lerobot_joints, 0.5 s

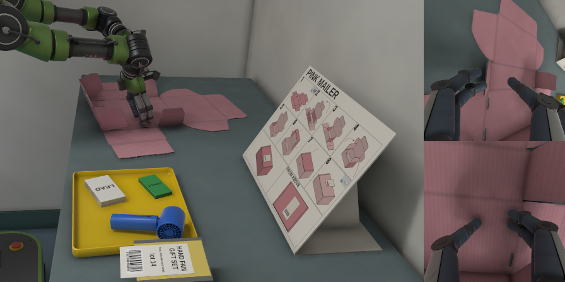R joints -13 14 68 40 -76 76, 556 -43 21, 21 2 -98, 26 -96 4, 45, tips 0 -31 146, 12 31 147, -12 30 147. L joints 17 11 70 75 -80 61, 610 201 88, 47 -41 -79, 8 -86 50, 39, tips 0 32 145, 12 -30 146, -12 -19 144. Torso joints 738. Base. Camera 294 -1364 584, 32 85 -43, 94 -32 9
{"right_j1.pos": -13.1, "right_j2.pos": 14.0, "right_j3.pos": 68.2, "right_j4.pos": 39.7, "right_j5.pos": -76.2, "right_j6.pos": 75.6, "right_grip.pos": 35, "right_thumb_x.pos": 0.0, "right_thumb_y.pos": -31.1, "right_thumb_z.pos": 145.5, "right_index_x.pos": 11.5, "right_index_y.pos": 31.0, "right_index_z.pos": 146.8, "right_middle_x.pos": -11.5, "right_middle_y.pos": 30.3, "right_middle_z.pos": 146.5, "left_j1.pos": 17.3, "left_j2.pos": 11.2, "left_j3.pos": 69.6, "left_j4.pos": 74.8, "left_j5.pos": -79.9, "left_j6.pos": 60.6, "left_grip.pos": 31, "left_thumb_x.pos": 0.0, "left_thumb_y.pos": 31.8, "left_thumb_z.pos": 145.5, "left_index_x.pos": 11.5, "left_index_y.pos": -30.0, "left_index_z.pos": 146.3, "left_middle_x.pos": -11.5, "left_middle_y.pos": -19.5, "left_middle_z.pos": 143.7, "t1.pos": 737.8, "forward.pos": 0.0, "left.pos": 0.0, "turn_left.pos": 0.0}

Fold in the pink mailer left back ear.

{"right_j1.pos": -13.7, "right_j2.pos": 14.3, "right_j3.pos": 65.9, "right_j4.pos": 39.0, "right_j5.pos": -74.0, "right_j6.pos": 75.3, "right_grip.pos": 49, "right_thumb_x.pos": 0.0, "right_thumb_y.pos": -46.1, "right_thumb_z.pos": 147.5, "right_index_x.pos": 11.5, "right_index_y.pos": 31.3, "right_index_z.pos": 147.0, "right_middle_x.pos": -11.5, "right_middle_y.pos": 35.4, "right_middle_z.pos": 147.7, "left_j1.pos": 21.6, "left_j2.pos": 15.9, "left_j3.pos": 55.5, "left_j4.pos": 75.6, "left_j5.pos": -81.7, "left_j6.pos": 50.7, "left_grip.pos": 36, "left_thumb_x.pos": 0.0, "left_thumb_y.pos": 31.6, "left_thumb_z.pos": 145.5, "left_index_x.pos": 11.5, "left_index_y.pos": -29.5, "left_index_z.pos": 146.0, "left_middle_x.pos": -11.5, "left_middle_y.pos": -32.6, "left_middle_z.pos": 147.0, "t1.pos": 736.6, "forward.pos": 0.0, "left.pos": -0.1, "turn_left.pos": 0.0}
